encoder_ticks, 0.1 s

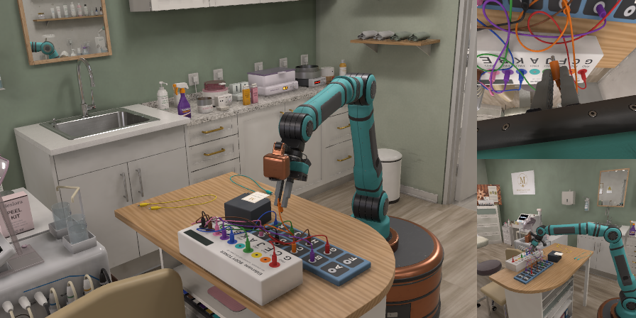R joints -14 15 81 0 55 -2, 898 203 174, 47 12 -87, -26 97 -1, 12. Base. Camera 1858 1048 740, -65 -69 -32, -71 70 -6
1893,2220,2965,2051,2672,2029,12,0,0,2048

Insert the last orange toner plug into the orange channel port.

1839,2239,2971,1807,2485,2377,0,0,0,2048
